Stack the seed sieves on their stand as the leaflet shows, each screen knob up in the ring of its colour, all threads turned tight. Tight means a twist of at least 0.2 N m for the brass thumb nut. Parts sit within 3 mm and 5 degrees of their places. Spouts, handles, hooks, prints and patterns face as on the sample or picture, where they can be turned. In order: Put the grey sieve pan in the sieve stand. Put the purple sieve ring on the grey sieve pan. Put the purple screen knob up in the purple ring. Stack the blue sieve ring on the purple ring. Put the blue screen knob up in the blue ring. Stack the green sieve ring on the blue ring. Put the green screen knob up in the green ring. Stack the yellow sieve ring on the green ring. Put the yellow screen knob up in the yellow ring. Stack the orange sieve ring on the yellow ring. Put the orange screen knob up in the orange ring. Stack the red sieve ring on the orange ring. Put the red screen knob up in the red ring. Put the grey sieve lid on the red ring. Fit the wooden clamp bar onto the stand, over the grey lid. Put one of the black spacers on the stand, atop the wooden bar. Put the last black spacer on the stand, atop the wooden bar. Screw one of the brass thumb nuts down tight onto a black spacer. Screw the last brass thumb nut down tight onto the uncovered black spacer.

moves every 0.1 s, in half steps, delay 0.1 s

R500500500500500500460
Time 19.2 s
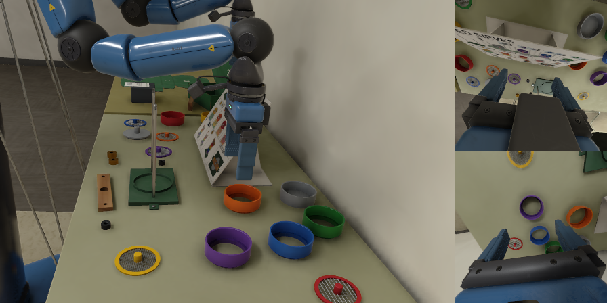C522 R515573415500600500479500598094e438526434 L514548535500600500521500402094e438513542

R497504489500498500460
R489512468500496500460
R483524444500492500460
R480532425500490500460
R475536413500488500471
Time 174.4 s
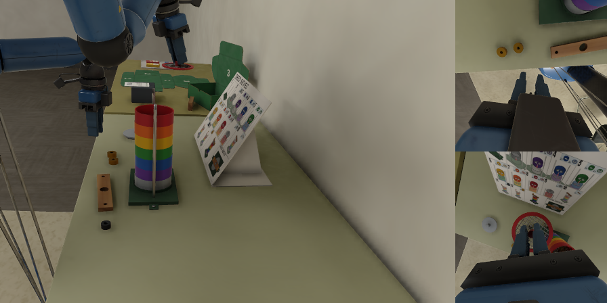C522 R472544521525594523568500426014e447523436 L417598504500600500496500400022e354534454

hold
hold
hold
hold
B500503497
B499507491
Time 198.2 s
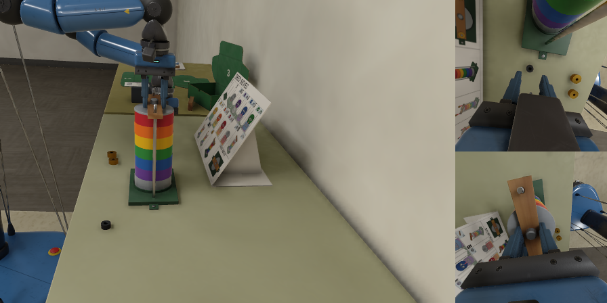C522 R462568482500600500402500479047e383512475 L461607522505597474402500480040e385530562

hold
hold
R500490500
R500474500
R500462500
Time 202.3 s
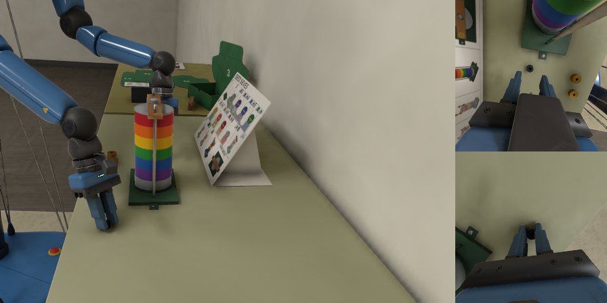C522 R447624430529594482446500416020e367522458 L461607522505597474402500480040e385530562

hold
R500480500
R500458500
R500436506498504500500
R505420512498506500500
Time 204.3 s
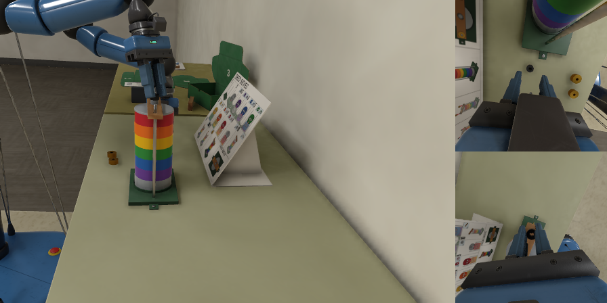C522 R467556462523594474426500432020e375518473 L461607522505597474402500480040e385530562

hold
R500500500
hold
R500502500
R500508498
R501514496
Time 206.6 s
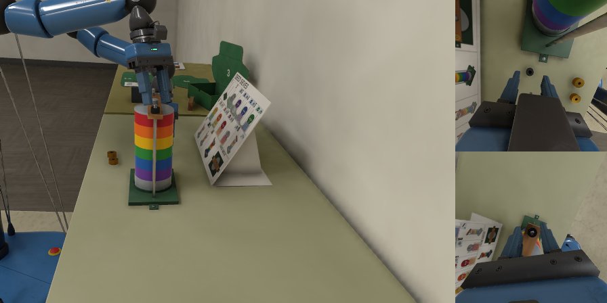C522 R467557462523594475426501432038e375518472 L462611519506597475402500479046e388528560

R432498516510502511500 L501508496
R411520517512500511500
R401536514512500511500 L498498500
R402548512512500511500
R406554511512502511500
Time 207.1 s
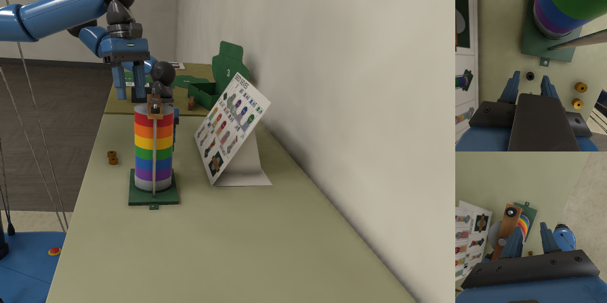C522 R447561466515598484426500433038e359527471 L462613518506597475402500479046e389528560

R409558510510502509500
R409558508510500509500
R409558508510500511500
R411556508510502511500
R416554507510502509500
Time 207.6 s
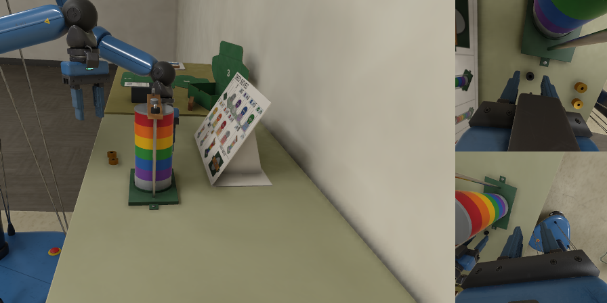C522 R421577468506600493425500433038e337533470 L462613518506597475402500479046e389528560

R424550508509500506500
R441538506507500506500
R460526502505500505500
R481512501
hold
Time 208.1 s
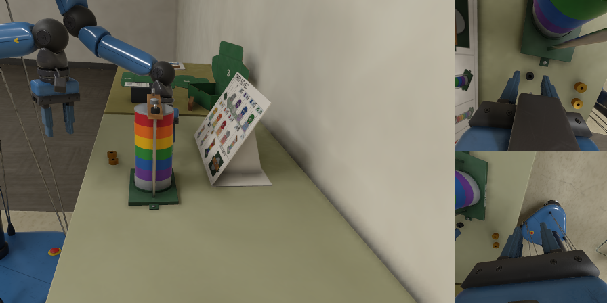C522 R405588469500600500425500434038e325534470 L462613518506597475402500479046e389528560

R500500500
R500500500
L500504500500498500500
L500520500
L500536500
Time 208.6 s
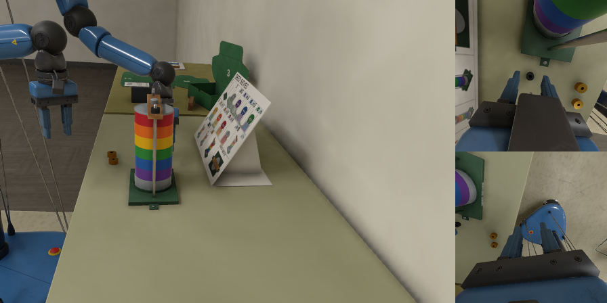C522 R405588469500600500425500434038e325534470 L462614518506597475402500478046e390528559

L500540502
L501536502500500500460
L500526500500500500460
L500512500500500500460
L498504500
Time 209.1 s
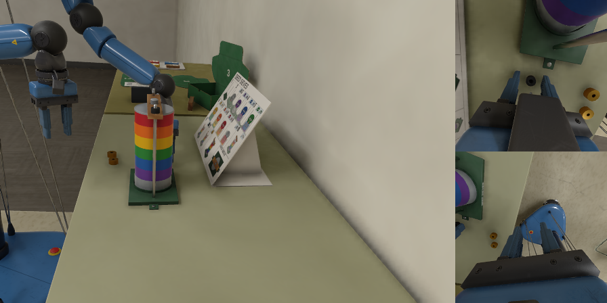C522 R405588469500600500425500434038e325534470 L462624518506597475402500478046e395525558

L500500500500500500460
L500500500500500500470
hold
hold
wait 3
L498480500
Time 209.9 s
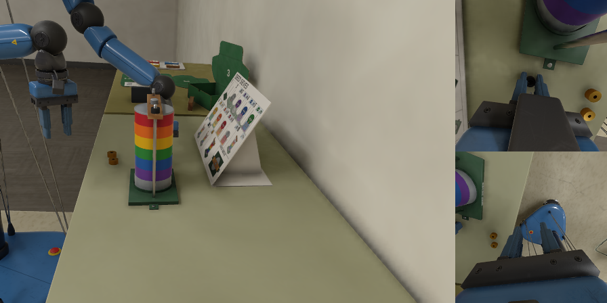C522 R405588469500600500425500434038e325534470 L463624519506597475402500478020e396525557

L498458500500498500500
L498438500500490500500
L500420498500480500500
L501410496500470500500
L501404496500464500500
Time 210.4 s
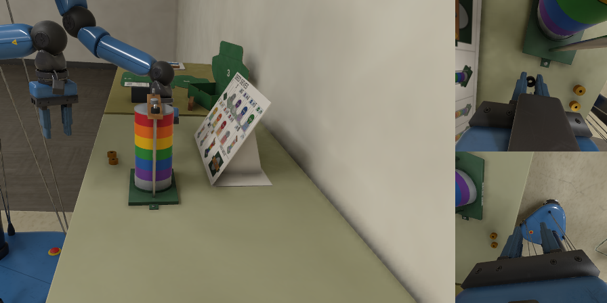C522 R405588469500600500425500434038e325534470 L463608518509597476405500468020e385530561

L501404494500462500500
L501406494500462500500
L501408494500464502500
L503408495500464502500
L502410490500462500500
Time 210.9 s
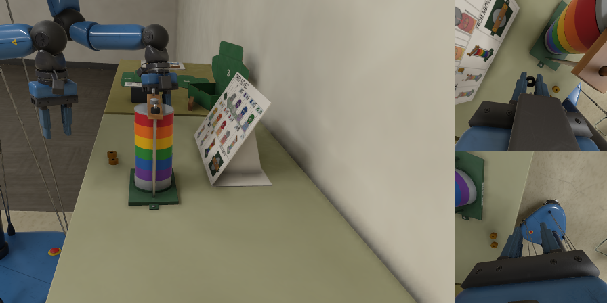C522 R405588469500600500425500434038e325534470 L463582517517597480422500437020e380531561

L502412486500462500500
L497420472500462500500
L492432459500462500500
L487444445500464500500
L487456439500466500500
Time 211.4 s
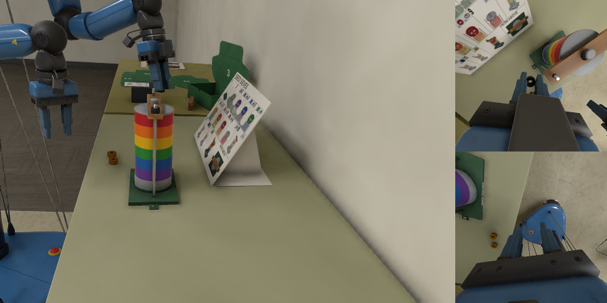C522 R405588469500600500425500434038e325534470 L462560510523596487450500413020e384529555

L490476450500470500500
L492492467500478502500
L496500483500488502500
L499502496500494500500
hold
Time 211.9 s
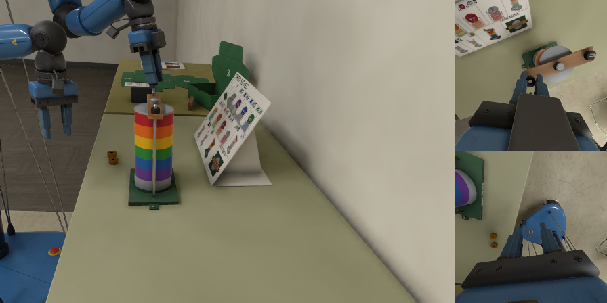C522 R405588469500600500425500434038e325534470 L460556500525597493470501405020e386527550

L500500500
hold
hold
L500504500
L501510502
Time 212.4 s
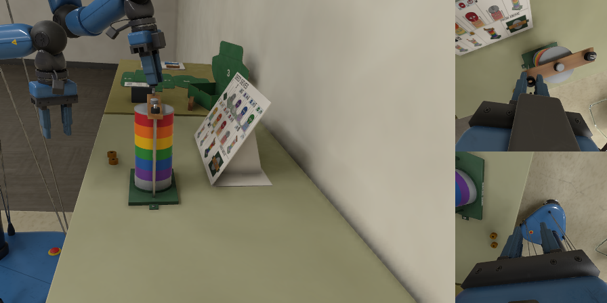C522 R405588469500600500425500434038e325534470 L460557499525597493470501405020e386527550

L501514502
L500516500
L498518500
L498520500
L500522500
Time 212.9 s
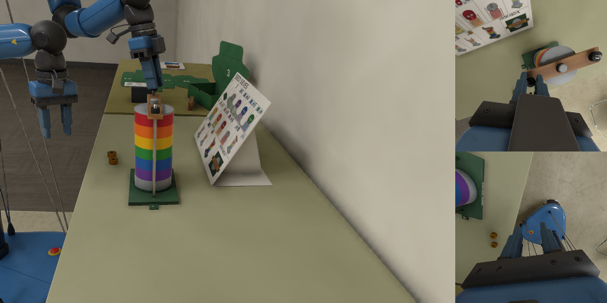C522 R405588469500600500425500434038e325534470 L460561500525597493470501405020e385528551

L502516500
L500510500
hold
hold
hold
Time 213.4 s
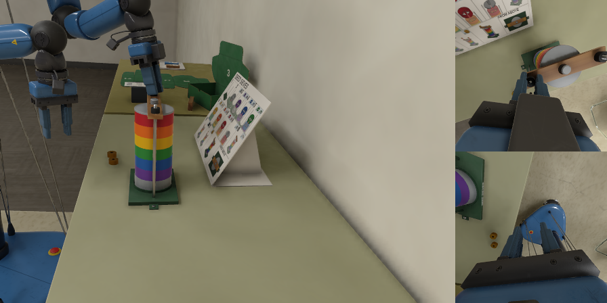C522 R405588469500600500425500434038e325534470 L460563500525597493470501405020e384528551

L500500500500500500518
hold
hold
hold
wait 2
L500496500
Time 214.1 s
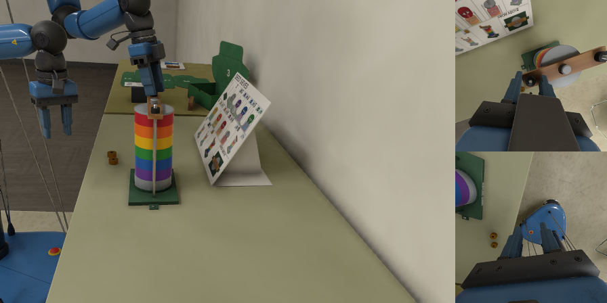C522 R405588469500600500425500434038e325534470 L460563500525597493470501405038e384528551

L500486500
L500472500
L500464500
L500462500500498500516
L491462504500486502500
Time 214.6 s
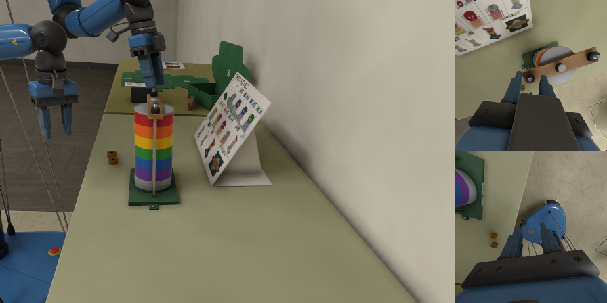C522 R405588469500600500425500434038e325534470 L460556500525597493470500405038e386527550

L479466509501476504500
L466494514500468506500
L454522517500464506500
L449538522500464506500
L451544523500464506500
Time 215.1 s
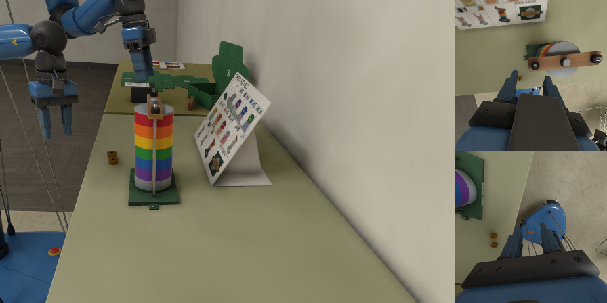C522 R405588469500600500425500434038e325534470 L450557504521598500500500400054e381529552

L455546524500464506500
L459546523500464506500
L463548524499464506500
L467552523499464506500
L471552524497464505500
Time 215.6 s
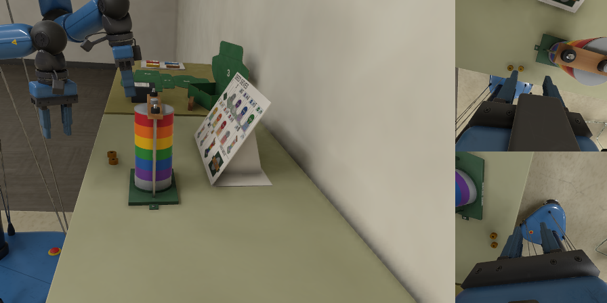C522 R405588469500600500425500434038e325534470 L439570510515599506534500406054e373532559

L473550526497464505500
L475548527497464505500
L475546525497464505500
L473546526497464505500
L475546525497466505500
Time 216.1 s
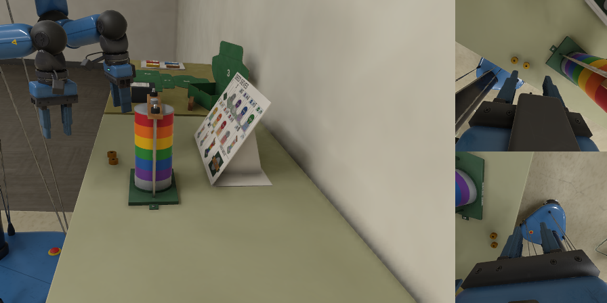C522 R405588469500600500425500434038e325534470 L432584517507600506565500424054e366534565

L473546524497466505500
L473546524495464503500
L473546524495464503500
L473548524495464503500
L476558523495464503500
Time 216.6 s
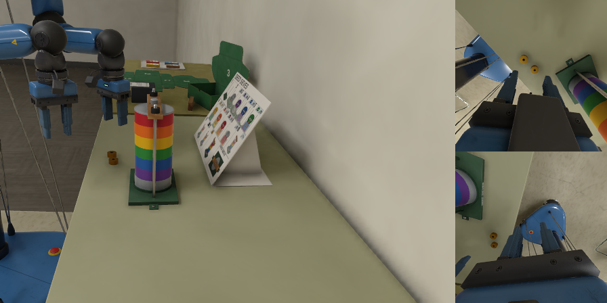C522 R405588469500600500425500434038e325534470 L424597524502600503587500450054e360534570

L479570519495466503500
L487568511496474501500
L492556506496484499500
L498536501498492500500
L500518500500496500500
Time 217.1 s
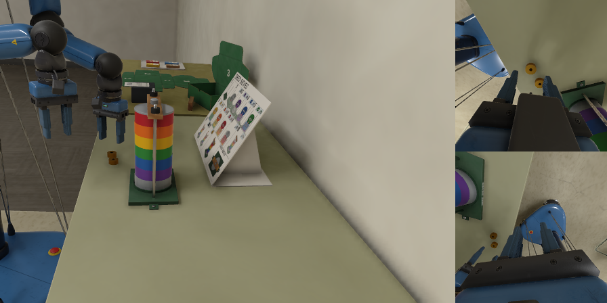C522 R405588469500600500425500434038e325534470 L421613527500600500595500469054e358534572

hold
hold
hold
hold
L498520500
L498540500
